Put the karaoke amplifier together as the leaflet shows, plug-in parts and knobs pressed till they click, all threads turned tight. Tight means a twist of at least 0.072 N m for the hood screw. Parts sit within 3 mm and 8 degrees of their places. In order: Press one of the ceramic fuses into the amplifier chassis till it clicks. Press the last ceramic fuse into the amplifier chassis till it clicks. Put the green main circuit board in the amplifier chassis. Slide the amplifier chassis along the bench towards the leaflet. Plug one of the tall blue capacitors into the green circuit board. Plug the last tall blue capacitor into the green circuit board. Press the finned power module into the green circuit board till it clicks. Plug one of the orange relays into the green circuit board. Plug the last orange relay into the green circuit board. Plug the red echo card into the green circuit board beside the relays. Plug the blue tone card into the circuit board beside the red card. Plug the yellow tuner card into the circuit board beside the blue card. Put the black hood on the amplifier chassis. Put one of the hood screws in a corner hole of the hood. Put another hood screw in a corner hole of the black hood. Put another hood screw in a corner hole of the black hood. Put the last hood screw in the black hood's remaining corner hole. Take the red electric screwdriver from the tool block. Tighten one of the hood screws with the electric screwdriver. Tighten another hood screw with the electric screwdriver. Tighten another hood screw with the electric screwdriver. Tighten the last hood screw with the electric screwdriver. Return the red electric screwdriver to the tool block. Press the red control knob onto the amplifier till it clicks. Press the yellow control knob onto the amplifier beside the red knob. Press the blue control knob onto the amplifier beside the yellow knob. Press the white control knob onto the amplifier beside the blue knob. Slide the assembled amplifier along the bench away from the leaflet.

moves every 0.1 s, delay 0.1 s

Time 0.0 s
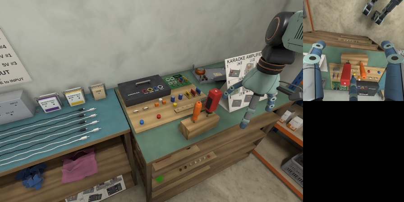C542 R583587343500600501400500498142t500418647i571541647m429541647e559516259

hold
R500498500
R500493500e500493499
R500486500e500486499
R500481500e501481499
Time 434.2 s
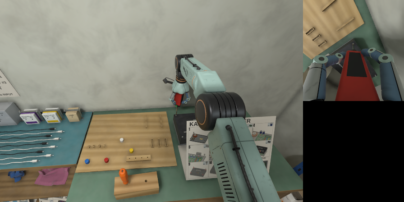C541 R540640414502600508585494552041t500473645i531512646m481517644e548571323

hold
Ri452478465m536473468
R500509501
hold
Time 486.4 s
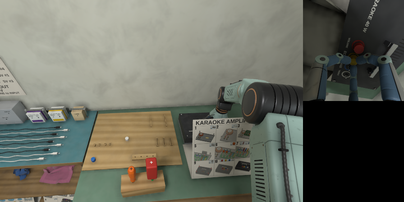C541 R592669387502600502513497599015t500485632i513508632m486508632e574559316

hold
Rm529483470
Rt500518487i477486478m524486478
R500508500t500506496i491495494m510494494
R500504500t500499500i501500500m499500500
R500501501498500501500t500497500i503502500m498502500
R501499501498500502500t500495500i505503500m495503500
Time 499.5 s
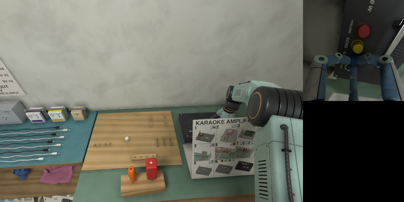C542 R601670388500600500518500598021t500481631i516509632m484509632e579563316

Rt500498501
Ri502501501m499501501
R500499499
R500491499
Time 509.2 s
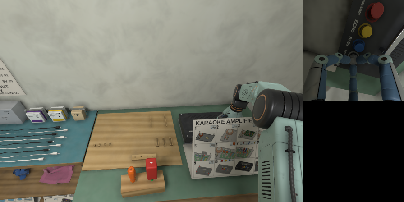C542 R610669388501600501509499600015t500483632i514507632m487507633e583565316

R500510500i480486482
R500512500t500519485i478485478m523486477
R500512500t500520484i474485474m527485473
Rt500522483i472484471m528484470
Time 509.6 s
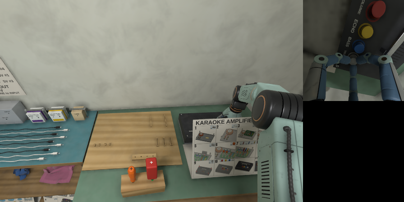C541 R610670389501600501509498600016t500483631i514508632m487507632e583566317

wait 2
R500508500t500512492i483491487m517491487
R500505500t500499500i499500500m501500500
R499502500499500501500t500498500i501501500m499501500
R499500499t500496500i504502500m496502500
R499499499t500495500i505503500m496502500
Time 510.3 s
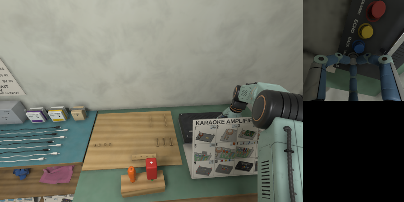C542 R610670388500600500509500600018t500481631i515508632m486508632e583566316

Rt500497500
Rm497502500
Rt500500501i501501501
R500498500
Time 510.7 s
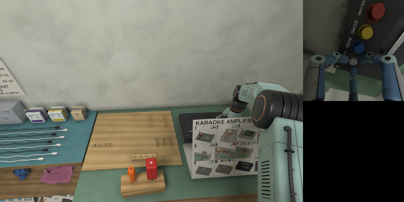C542 R610669388500600500509500600026t500478632i518510632m482510632e583565316

R500486500t500500501
R500474500m500501500
R501471500
R500476500
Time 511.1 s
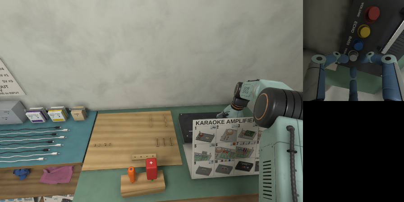C542 R610662388500600501509499600027t500478633i519511633m481511632e582561314

R500485500
hold
hold
R500500501
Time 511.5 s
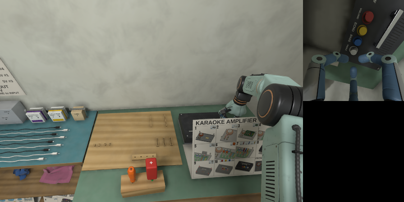C542 R610657388500600500509500600027t500478633i519511633m481511632e582559313

hold
Rt500499500
Rt500493506i506504506m493504506
Rt500477514i522513515m478513515
Rt500457515i537521515m463521516
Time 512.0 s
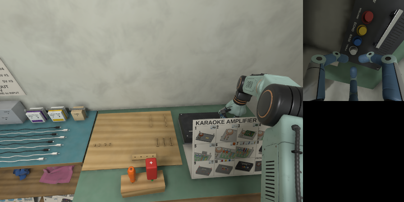C542 R610656388500600500509500600035t500474637i522513636m478513636e582559313

Rt500452507i543525507m457525507
Rt500464500i532518500m468518500
Rt500481497
hold
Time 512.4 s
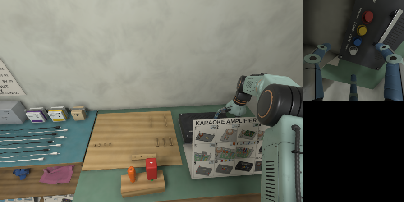C542 R610657388500600500509500600140t500422648i567539648m433539648e582559313

Ri502501499
hold
R499500500t500506501i496498500m504498500
R491500502500502500500t500507501i496498500
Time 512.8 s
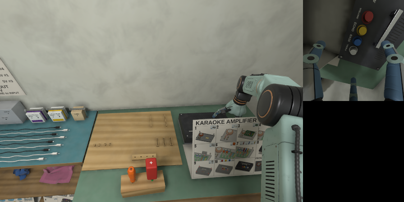C542 R610657388500600500509500600142t500418646i570541647m429541647e582559313

R482499504500503500500t500505500i496498500
R477499505t500503499i497498499m503498499
R476499505500502500500t500502499i497498499m503498499
R476499505t500502500i497498500m503498500
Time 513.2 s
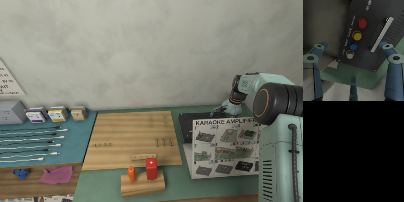C542 R602656390501600500512499599133t500425647i565537647m435537647e577558314

R476499504500502501500t500503500i496498500m504498500
R476500503t500503500i495497500m505498500
R476500503500501500500t500503500m504498500
R476500503t500503500i496498500m504498500
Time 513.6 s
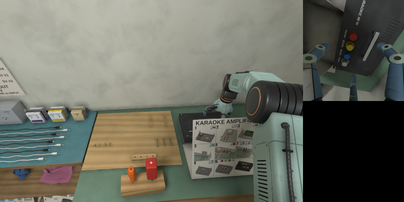C542 R591656391500600500515500599123t500429646i559534647m440535647e572557314

R476500503t500503500i495497500m504497500
R476500502500499499500t500503500m504497500
R475501502501498498500t500503500i495497500m504497500
R475501501501498498500t500504500i495497500m504498500
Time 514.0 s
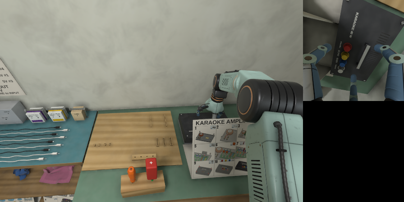C542 R581656392501600501514499599113t500433647i555531646m445532647e566555314

R475501500501498498500t500504500i495497500m504498500
R476501500502498497500t500504500i495497500m504498500
R476502499503498496500t500504500i495497500m504497500
R475502498503497496500t500504500i495497500m504497500
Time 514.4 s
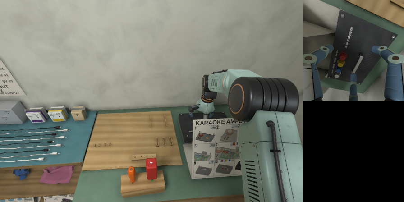C542 R569657392506600504511495599101t500438647i548528646m450529647e560553313

R475502498502496496500t500504500i495497500m504497500
R476502497503496495500t500504500i495497500m505498500
R478502495503497494500t500504500i496497500m505498500
R478502494503496493500t500504500i495497500m505498500
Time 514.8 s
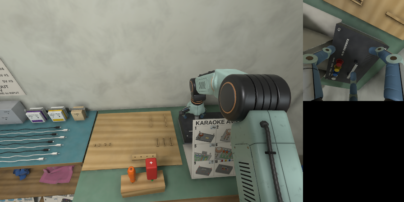C542 R559657391512599508505491599090t500443647i543525646m454526647e553550311

R480502493504496493500t500504500i496498500m504497500
R481503491504496492500t500504500i496498500m504497500
R482504488504496490500t500505500i496498500m504497500
R484504487505496489500t500505500i496498500m504498500
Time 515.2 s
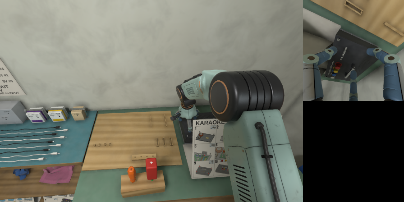C542 R551659388523596515498485599080t500448647i538522646m459523647e545547309

R485504486506496488500t500505500i496498500m504498500
R485505485506496487500t500505500i496498500m504498500
R486506485506497486500t500505500i496498500m504498500
R487506485506497486500t500505500i496497500m504498500
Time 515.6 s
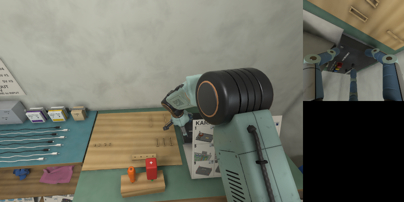C541 R545660382539588525489478597069t500454647i534520647m463521647e537545306

R488507485506496487500t500505500i496497500m504498500
R492507487505496489500t500505500i496497500m504498500
R495508488504497490500t500505500i496498500m504497500
R500509488502498491500t500505500i496498500m504497500
